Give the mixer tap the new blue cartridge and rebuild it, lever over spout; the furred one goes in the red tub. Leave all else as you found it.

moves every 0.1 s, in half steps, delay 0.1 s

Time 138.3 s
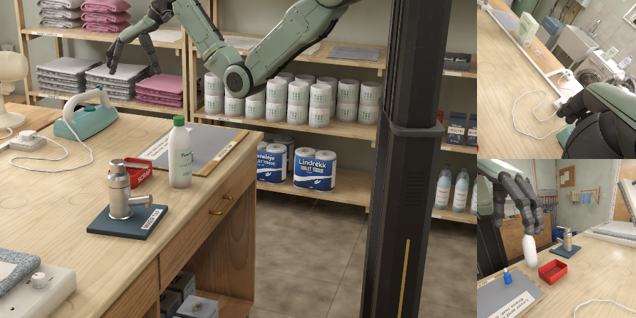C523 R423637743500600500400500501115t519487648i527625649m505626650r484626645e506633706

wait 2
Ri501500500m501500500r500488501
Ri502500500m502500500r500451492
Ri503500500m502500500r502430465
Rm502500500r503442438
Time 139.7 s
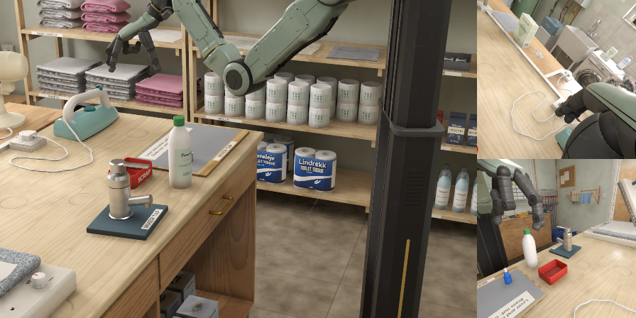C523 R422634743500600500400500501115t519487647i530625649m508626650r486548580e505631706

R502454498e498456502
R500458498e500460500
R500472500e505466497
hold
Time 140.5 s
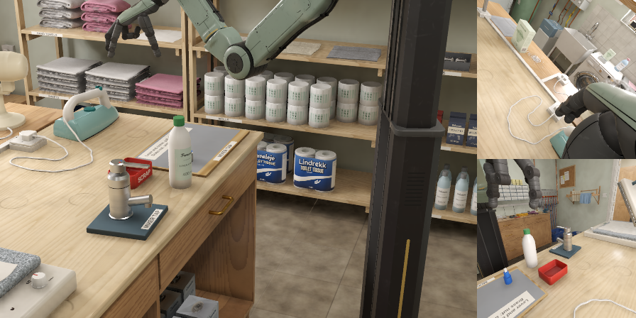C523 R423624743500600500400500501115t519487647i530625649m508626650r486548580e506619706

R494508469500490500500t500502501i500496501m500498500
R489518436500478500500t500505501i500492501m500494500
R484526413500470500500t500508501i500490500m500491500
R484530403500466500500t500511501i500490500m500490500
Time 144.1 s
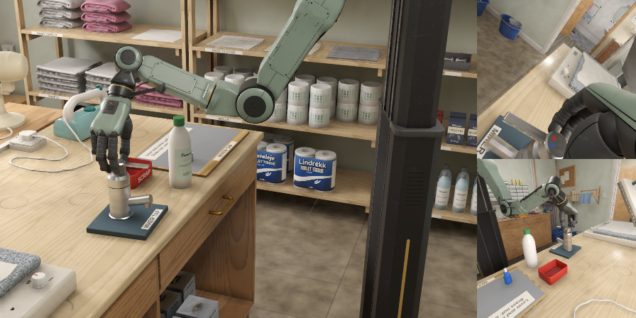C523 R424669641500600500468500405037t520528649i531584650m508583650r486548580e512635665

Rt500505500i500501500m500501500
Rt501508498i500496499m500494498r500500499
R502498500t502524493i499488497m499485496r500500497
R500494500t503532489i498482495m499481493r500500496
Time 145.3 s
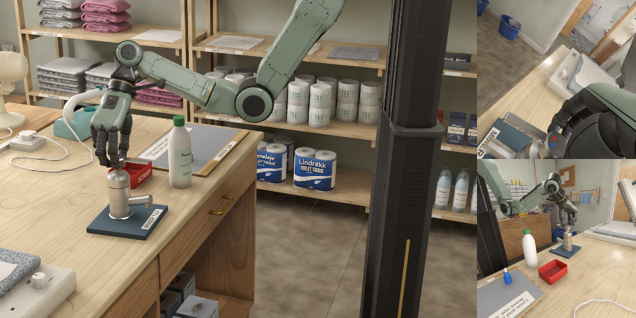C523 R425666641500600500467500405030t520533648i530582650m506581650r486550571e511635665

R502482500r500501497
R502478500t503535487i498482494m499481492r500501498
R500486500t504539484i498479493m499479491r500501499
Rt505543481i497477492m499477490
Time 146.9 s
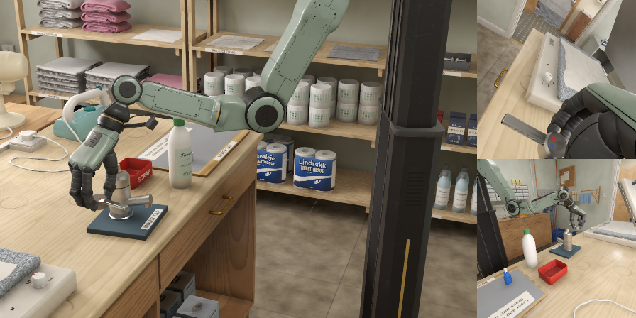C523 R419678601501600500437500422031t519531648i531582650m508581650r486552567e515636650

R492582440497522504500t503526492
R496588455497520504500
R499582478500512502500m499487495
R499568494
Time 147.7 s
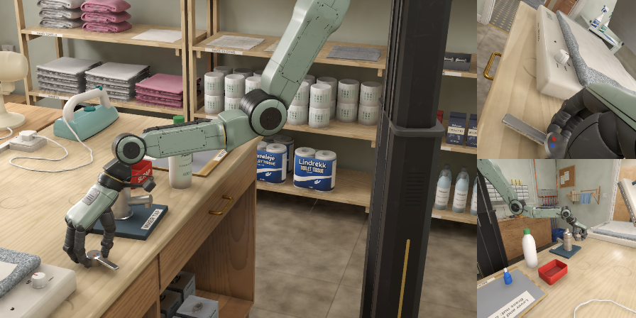C523 R417706589500600500426500433031t519531648i531581649m508581650r486552567e516636643

R502500500
hold
Rt502520495i498491498m500490497
R500498500t501507499i499497499m500497499
R500496500t500499500i501500500m500501500
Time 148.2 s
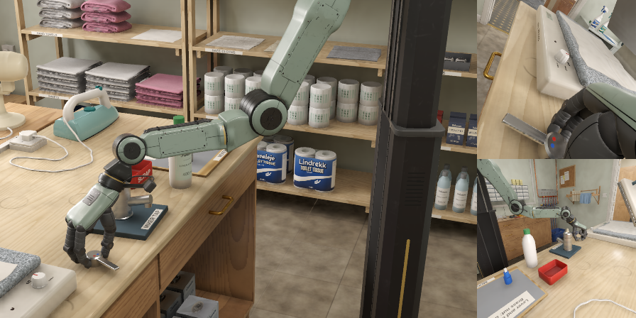C523 R417706589500600499426499433031t519531648i531582650m508581650r486552567e516636644

Ri500501500
Ri500501500m500501500
R500496502t500500499
R500492502t500498500i500503500m500503500
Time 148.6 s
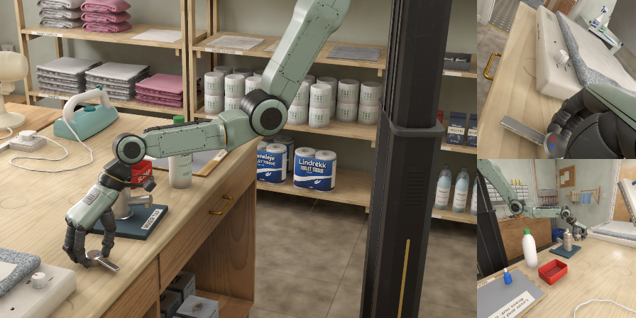C523 R417705589500600500426499433035t519529648i531583650m508583650r486552567e516636644

R500482500t500493500i500507500m500507500r500499504
R500466500500502500500t500490500i500510500m500510499r500499506
R501444504500510500500t500489500i500511500m500511500r500499506
R502428512500518500500t500490500i500511500m500510500r500499506
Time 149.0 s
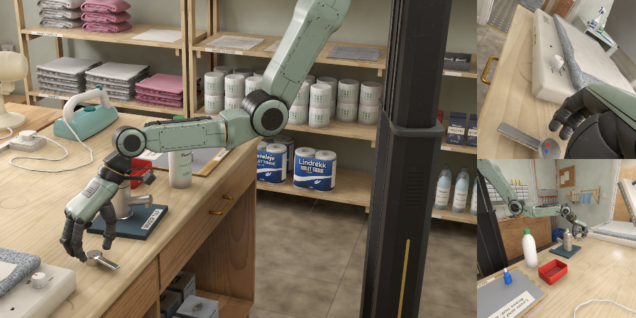C523 R417699589499600499425499434052t519521648i531592650m508591650r486551572e517636644

R505420533500526498500t500490500i500511500m500510500r500499506
R507420551500530498500t501490500i500509500m500509500r500498505
R509424566500530498500
R510430572500530498500t500497500i499501500
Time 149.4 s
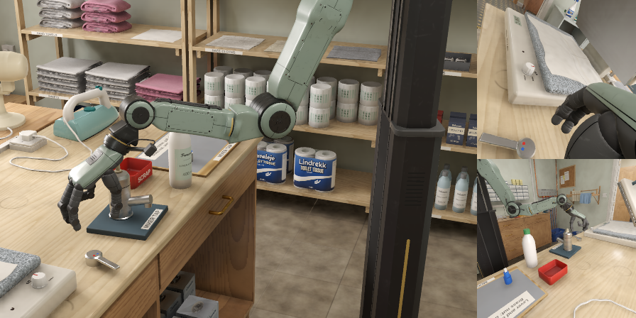C523 R418682597499600499413499451077t519508648i531605650m508604650r486548579e522639646

R509436576502532498500
R511440578502532498500
R512448585502530498500
R513460591502530498500
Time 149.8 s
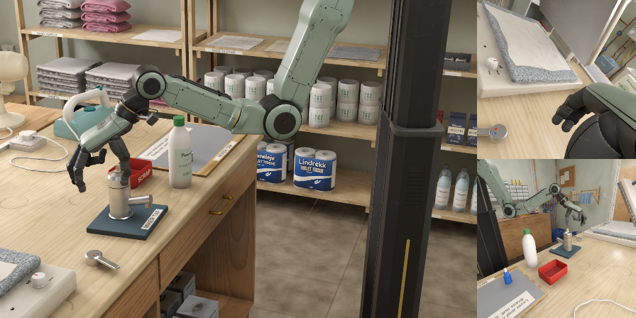C523 R421667614499600499404499473080t519507648i530606650m508605650r486548579e526641650

R513474595502530498500
R513490595500530498500
R511498580502526498500
R508500560502518498500
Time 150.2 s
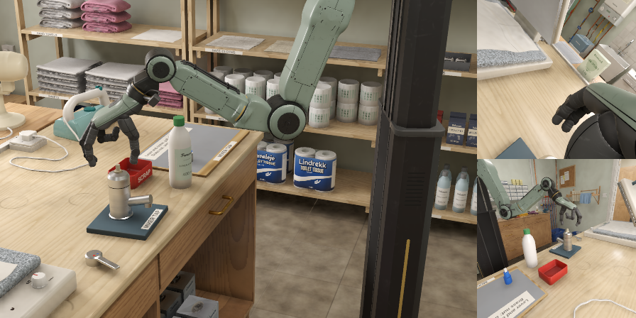C523 R424662634500600499400499495080t519507648i530606650m508605650r486548579e530643655

R503502533502510498500
R501502510
hold
hold
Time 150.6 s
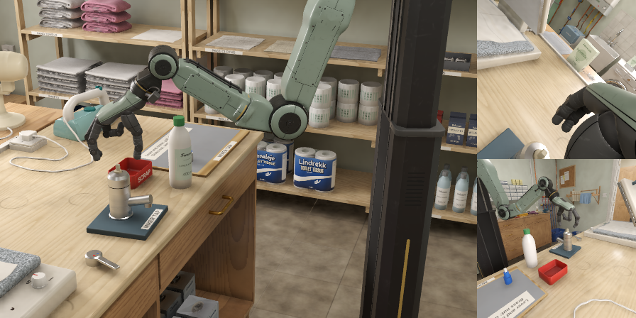C523 R425662641500600500400500502080t519507648i530606650m508605650r486548579e531643656

R500516498t500505500i500496500m500497500
R502534498t500507500i500495500m500495500
R502546500i500495500
R502550500t500505500i500495500m500495500
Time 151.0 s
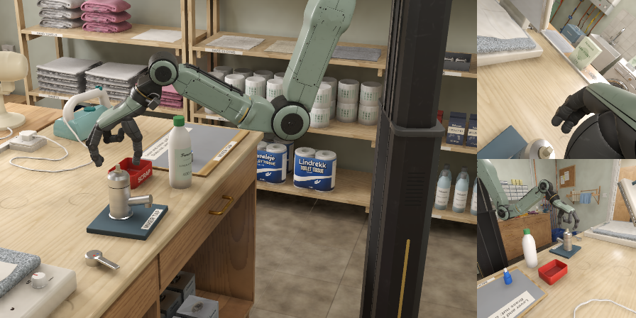C523 R425667640500600500400500501071t519512648i530601650m508602650r486548579e532644656

R502550500t500505500i500495500m500495500
R500542500i500495500m500495500
R500530500t500504500i500495500m501495500
R500518500t500504500i500495500m501495500
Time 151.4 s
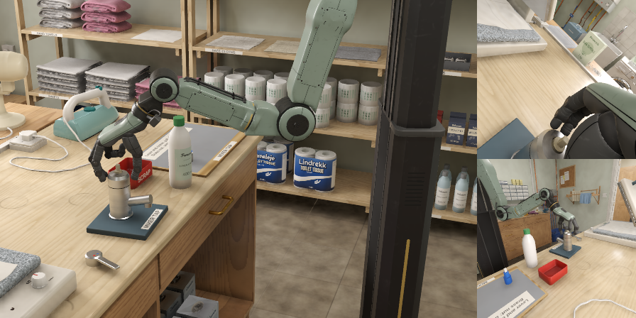C523 R425677640501600500400501502060t519517648i530595650m508596650r486548579e536645657

R500508500t500504500i500495500m500495500
Rt500503500i500495500m500495500
Rt500504500i501500500m500499500
R502500500t500508500i500496500m500496499
Rt502527495i499487498m499487496r500501497
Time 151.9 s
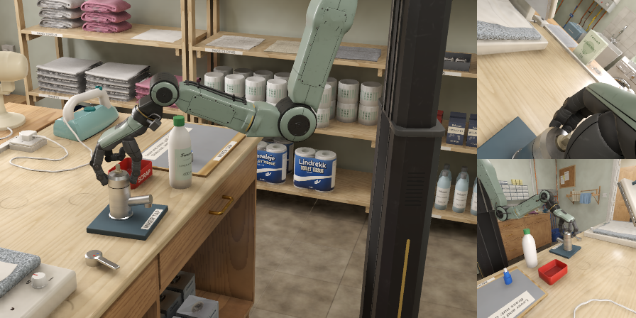C523 R425679640500600500400500502052t519521649i531591650m508591650r486548579e537645657

Rt504543486i498477494m499477492r500500496
Rt505547482i497474493m499475491
Rt505549481i497472492m499473490r500500497
R500496500i497472493m499473491r500500497
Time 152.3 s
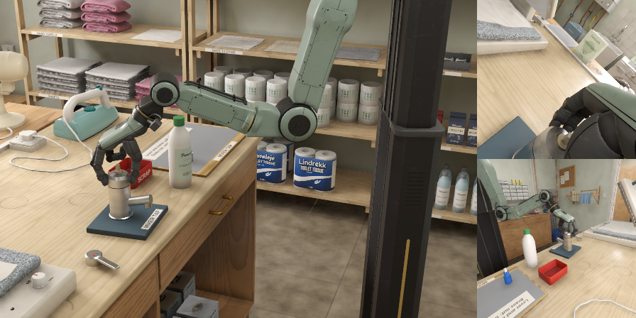C523 R425679640500600500400500502047t519524648i531590650m508590649r486548576e537645657

R500494500r500501497
R500490500r500501497
R500486500
R500484500r500501497
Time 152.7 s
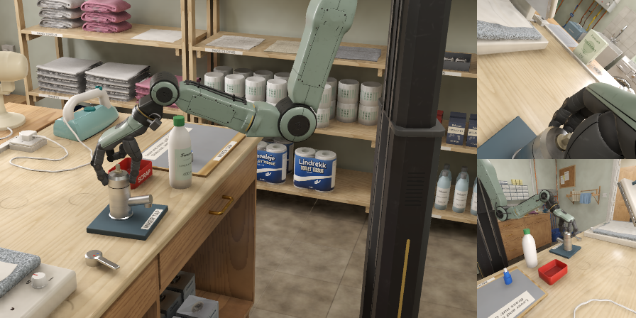C523 R425679640501600500400501502047t519524649i531590650m507589650r486549572e537645657

R500480500
R502486500
R500488500r500501498
R500472500
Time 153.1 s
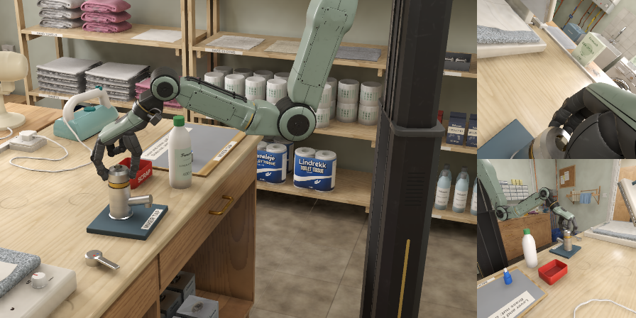C523 R425675640500600500400500502047t519524649i531589650m507589650r486550569e536645657

R500452500
R500440500
R500444500
R500468500
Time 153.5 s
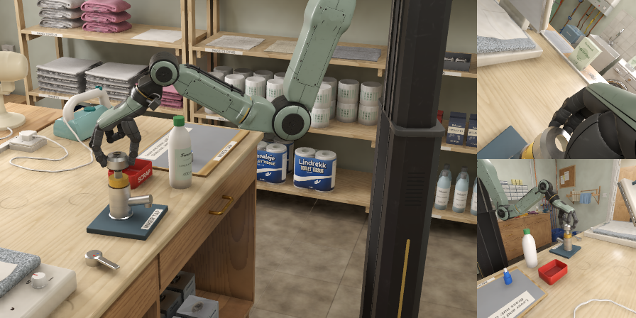C523 R425665640500600500400500502047t519524649i531589650m507589650r486551568e533644656

hold
hold
hold
R481498475500508500500t505547483i497474493m500476491r500501500
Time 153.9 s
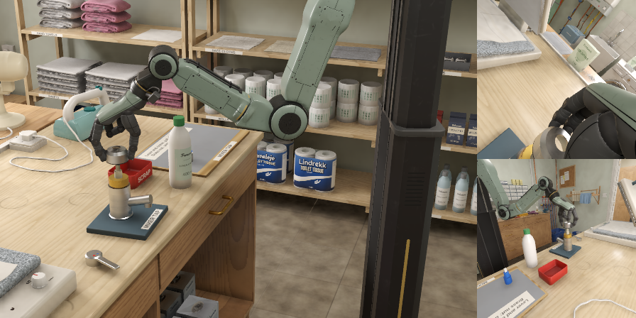C523 R425662640500600500400500502047t519524649i531589650m507589650r486551568e531643656

R463500450500518500500t504541486i497477494m501478493
R449508434500524500500t504538489i497479495m501480494
R442516427500528500500t504535490i497480495m500482494
R442528427500528502500t503533491i497481496
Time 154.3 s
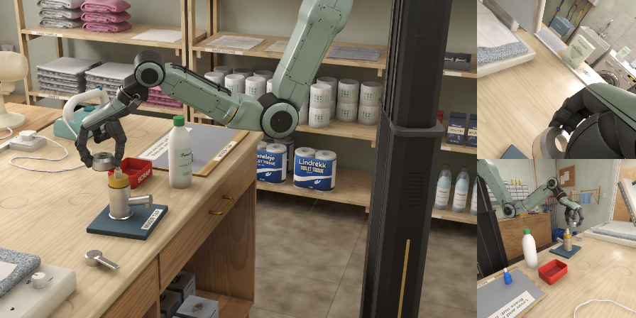C523 R416663629501600500401501516047t519523649i531589650m508589650r486552568e524640651

R449544434502528502500t503532491i498482496m500483495
R456556443500528502500t503531492i498483496m500484495
R461564450500526502500t502530492m500485495
R468564457500524502500i498484497
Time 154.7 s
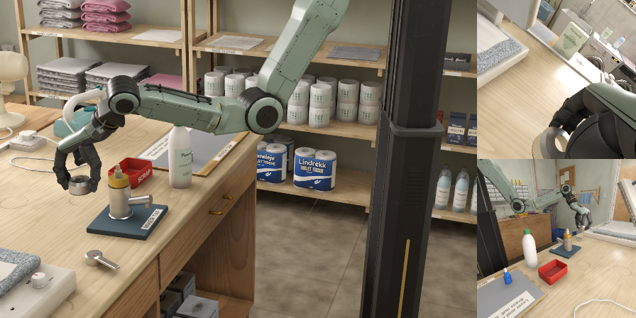C523 R405674615501600500407501537048t520523649i531589650m508589650r486552568e513634641

R473562464500522502500
R476560470500522502500t502529493m500486496
R481558477500518502500
R486558484500514502500
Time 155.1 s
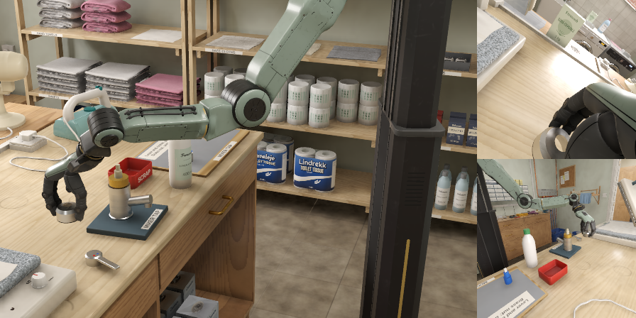C523 R399688607500600500415500552048t520522649i531589650m508589650r486552568e505627634

R490558486498512500500
R495558493498508500500
R500556500
R502542502
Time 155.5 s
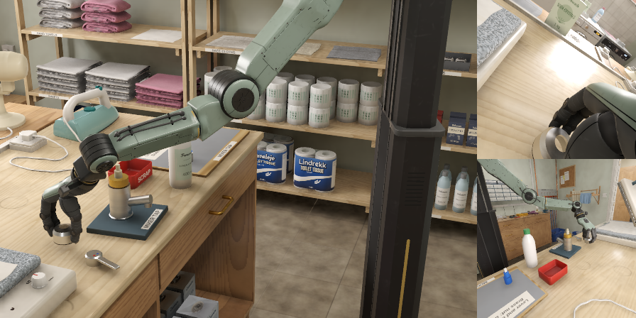C523 R397701605501600500419501559048t520522649i531589650m508589650r486552568e498619628

R500522500
R500510502
hold
hold
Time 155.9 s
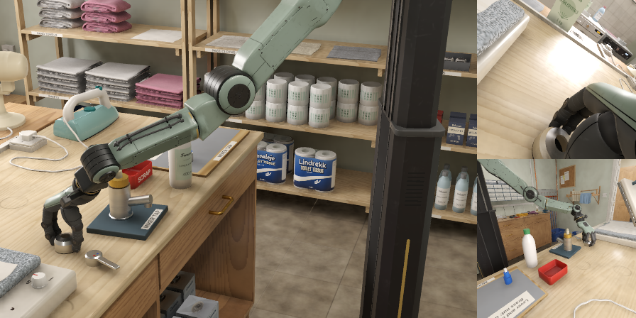C523 R397705605500600500419500558048t520522649i531589650m508589650r486552568e495616627

hold
R500498500t501516497i499491498m500492498
Rt500502500i500499500m500499500
R500496498t500499500i500501500m500501500
hold
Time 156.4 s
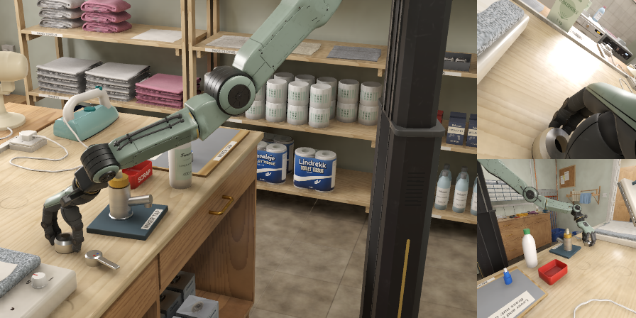C523 R397705605500600500419500558050t520520649i531590650m508590650r486552568e496617627

R500496500i500501500m500501500
R500494502t500500499i500501500m500501500
R502480502t500496500i500505500m500504500
R502462502t500492500i499509500m500508500r500498505
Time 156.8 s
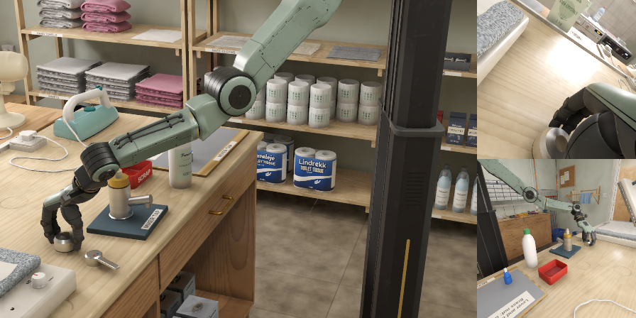C523 R397704605500600500419500558053t520520648i531592650m508592650r486552568e496617628

R505438505500510500500t500491501i500510500m500510500r500497508
R510418512500518500500t500493500i500507500m500508500r500497508
R519416523500522498500r500499506
R527420534500524498500r500500504
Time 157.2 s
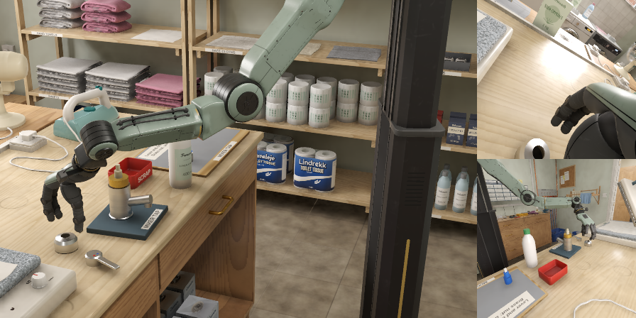C523 R399689607500600499424500565073t520510649i531602650m508602650r486549576e500622630

R536420546502526498500
R541420554502528498500r500500502
R548426561502530498500
R553438568500528498500
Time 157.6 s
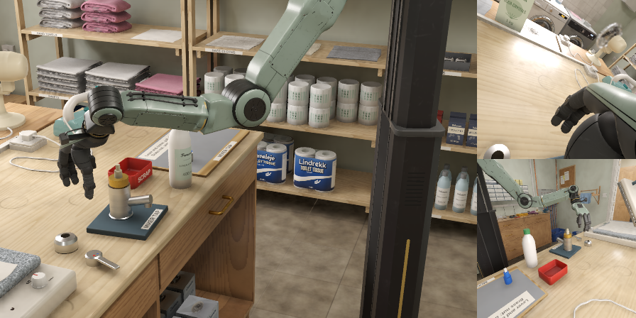C523 R407671617499600499439500579075t520509649i531603650m508603650r486549579e505626633

R558456575500528498500
R563476582502528498500
R556492573502524498500
R546498559502520498500
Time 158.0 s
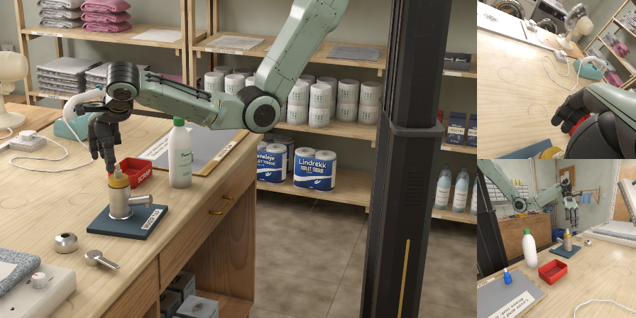C523 R420662634499600499457500590075t520509649i531603650m508603650r486549580e511632639

R527502534502514498500
R508502513
hold
hold
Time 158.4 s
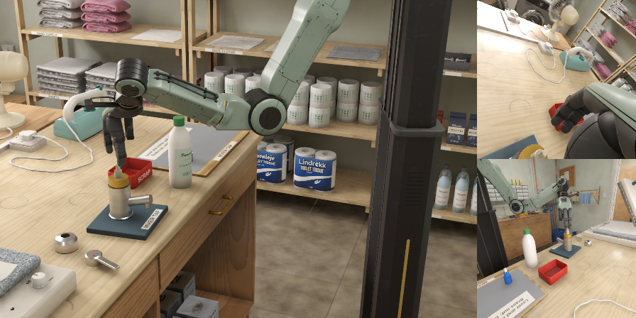C523 R425662640499600500464500593075t520509649i531603650m508603650r486549580e515635643

R500516500500500498500t500501500m500499500
R500534498t500505500i500497500m500496500
R500546498t500506500i500496500m500495500
R500550498t500505500i500496500m500495500
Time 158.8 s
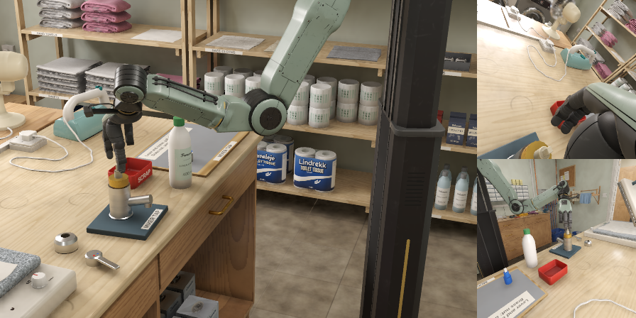C523 R425667640500600500464500593070t520512649i531601650m508601650r486549580e516635643

R500548500t500504500i500496500m500494500
R500542500500500500500t500504500i500495500m500494500
R500530500t500504500i500495499m500494499
R500518500t500504500i500495499m500494499
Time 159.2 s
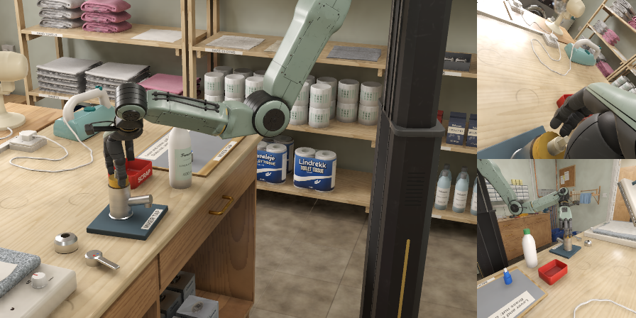C523 R425678640501600500464500593058t520517649i531595650m508593650r486549580e518637644

Rt500504500i500495500m500495500
Rt499504500i500496500m500495500
Rt499504500i500496500m500501500
Rt500504500i500496500m500501500
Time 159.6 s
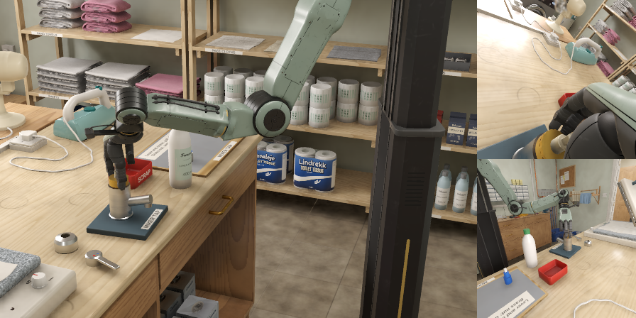C523 R425679640500600500464500593048t519522649i531589650m508588650r486549580e518637644

Rt500504500i500496500
Rt500499500i500501500
Rt501514498i499494499m500493498r500500498
Rt502528493i498486497m499486496r500500496
R500500500500496500500t504539487i498480495m499481493
R500500502500492500500r500500496
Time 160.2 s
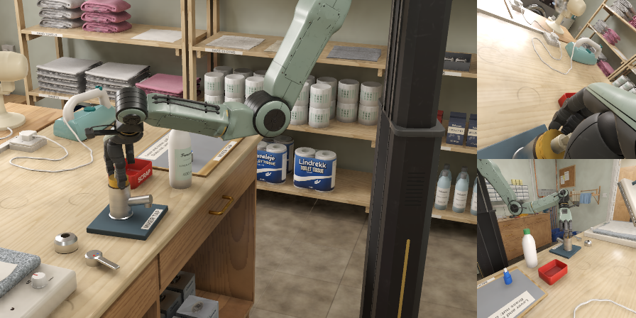C523 R425679640500600500464500593042t519527648i531587650m508587649r486549577e518637644

R500500502500486500500t504538487i498479495m500480494r500500497
R500500502500478500500m500481494r500500497
R500500502500468500500r500501497
R500500500500458500500t502536488i498481495m500483494r500501497
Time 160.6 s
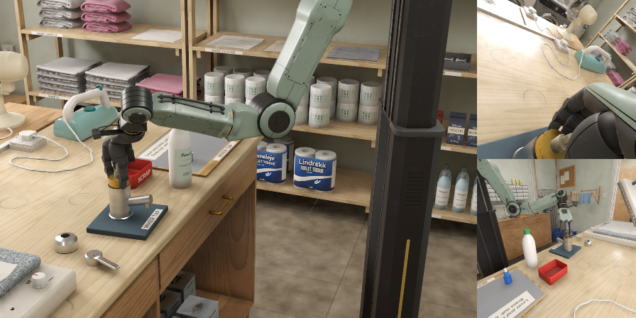C523 R425679640501600500451500587041t520527649i531587650m508587649r486549573e521638645

R500500500500450500500t502537487m500482494r500501497
R500500500498446500500t503539487i498480495m500481494r500501497
R500500500498440502500r500501497
R500500500500438502500r500501498
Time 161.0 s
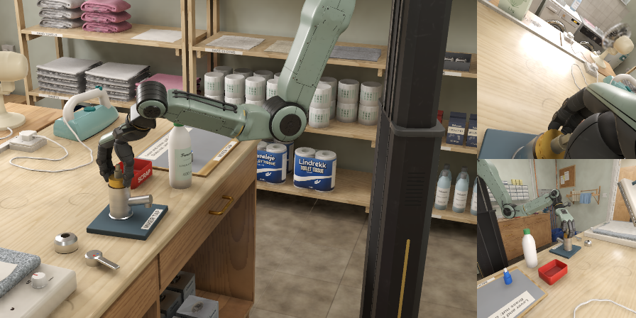C523 R425679640501600500421501562041t519527649i531586650m508587650r486550569e529642650

R500500500500450500500
R498500500500464500500
R498500500500480502500
Rt503533490i497484496m499484495r500501499
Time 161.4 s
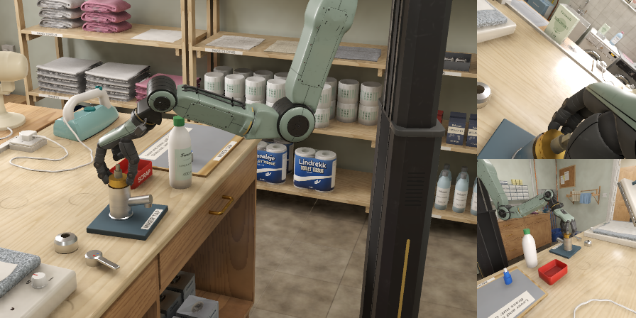C523 R425679640501600501405500531041t519527649i532586650m508587650r486551568e535644654

Rt503532490m499485495
Rt503531491
Rt502521495i499489498m500490497
R495500503t501507499i500496499m500496499
R491500509t501500500i500501500m501500500
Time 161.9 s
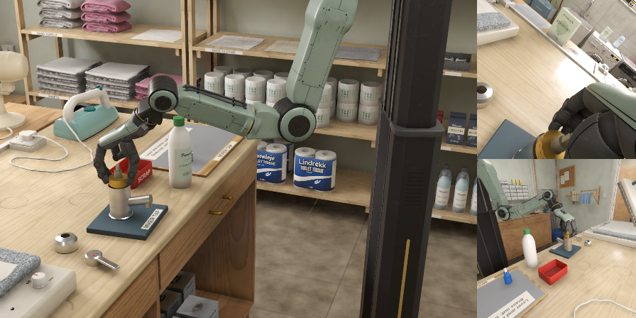C523 R425679640500600501405500530042t519526649i531586650m508587650r486552567e536644655

R488500514t500501500m500501500
R487500522t500502499i500502500m500502500
R484502528t499504499i500502500m500503500
R481502532t499505499i500504500m500504500
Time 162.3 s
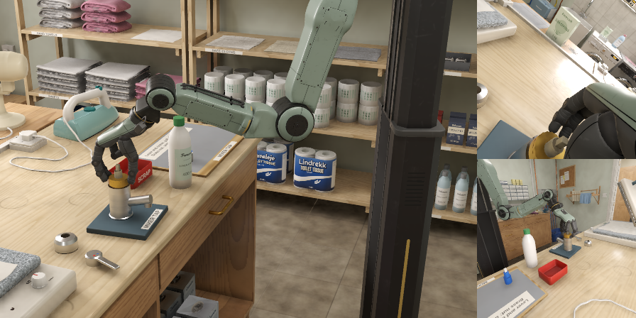C523 R423679643500600501405500530052t520516649i531588649m508588650r486552567e534644655

R478500529t500504499i500507500m500507500r500498504
R472500526500502500500t502503499i500509500m500508500r500498506
R467502517t504504500i500506500m500505500r500499506
R464500509t505506500i500502500m500501500r500499507
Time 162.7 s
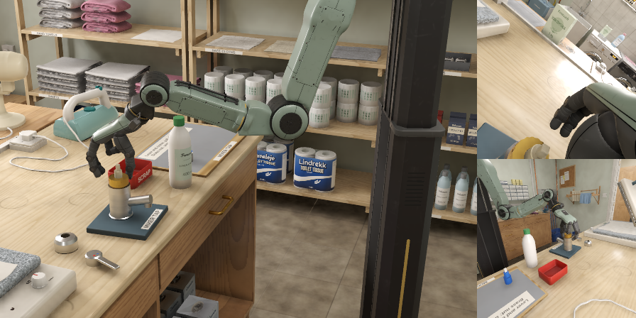C523 R418679649501600500405500531064t516513648i531596650m508596650r486550571e531643656

R464498499i500499500r500499506
R465500489t508507501r500499505
R471500480t509504501
R476502472t509502501
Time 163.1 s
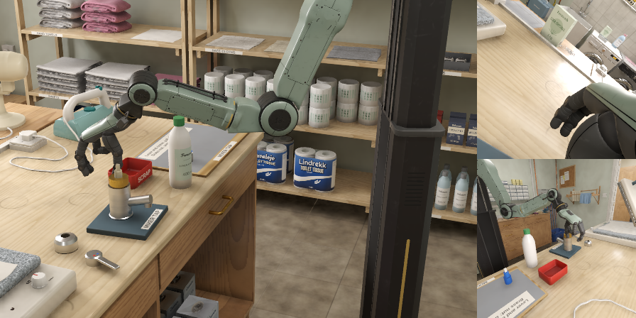C523 R411679650501600500405500530056t516521648i531596650m508596650r486549579e525641656

R485502465t508498501
R495502463t507495501
R505504464t505492500
R513504467t502491500
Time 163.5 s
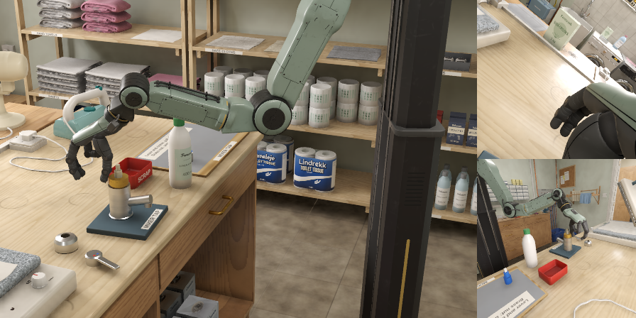C523 R408678643500600500405500531053t524524649i531596650m508596650r486549579e520639654

R522502473t499490500
R529502478t497491500
R534504487t496491500
R535502495t494493500
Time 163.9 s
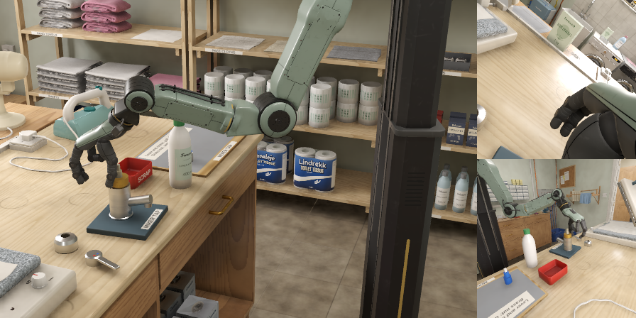C523 R412679637500600500405500531060t526517648i531596650m508596650r486549579e523640652

R536502505t493494500
R532500513t493497500
R527500522t493500500
R518500527t494503500
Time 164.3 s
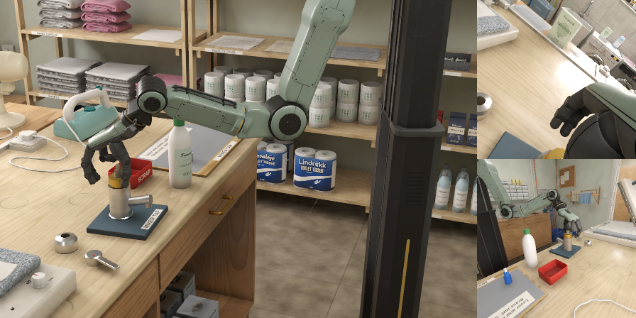C523 R419679638500600500405500531067t521510649i531596650m508596650r486549579e530643653

R509502520t496505500
Rt497506500
Rt499507500
Rt499508500
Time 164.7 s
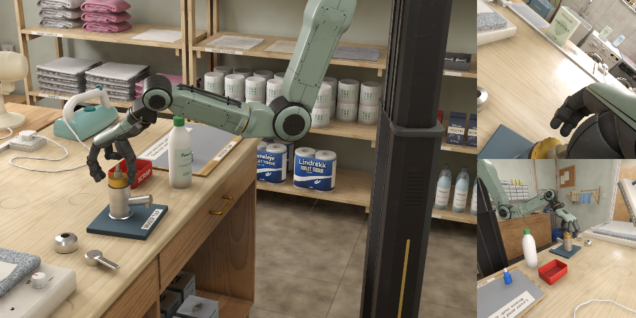C523 R421679641500600500405500531067t517510649i531596650m508596650r486549579e532644654

Rt500509500
R497498504t501510500
R499500510t501511500
R497500518
R495500523t500512499
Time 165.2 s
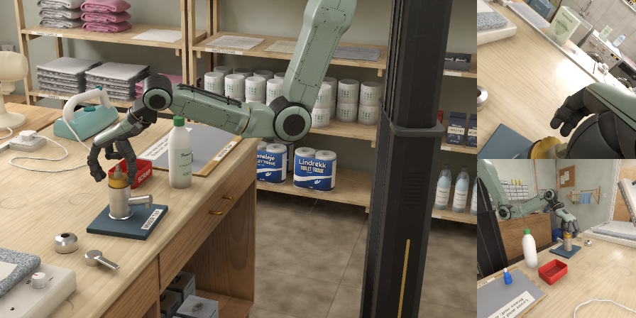C523 R422679642500600500405500531065t519512649i531596650m508596650r486549579e533644655

R492500525t500513499
R486498524t502514499
R481498521
R477498517t505512499
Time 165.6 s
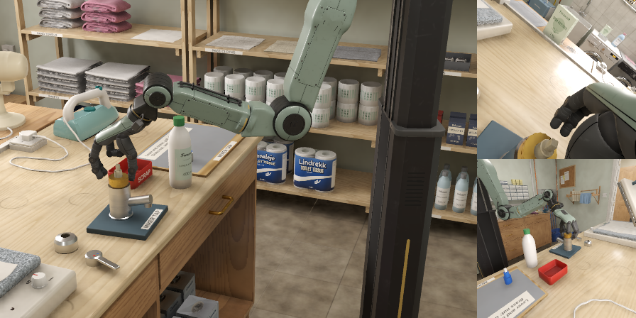C523 R421679647501600500405500531062t516515649i531596650m508596650r486549579e533644656

R476498513
R473498506t507508500
R472498500t507504500
R474500496t507501500
